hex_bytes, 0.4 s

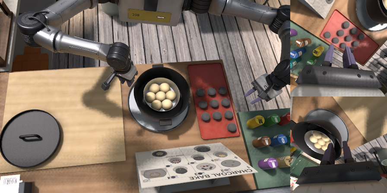R -23 860 412, 17 98 -9, -86 20 48, 24. L 498 832 337, -35 91 -21, -52 0 86, 28. Base. Camera 1075, 6 93 37, 100 -6 0

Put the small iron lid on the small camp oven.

C58B9E79AA1A8DFAC7BE2800800800800800800B39800800800
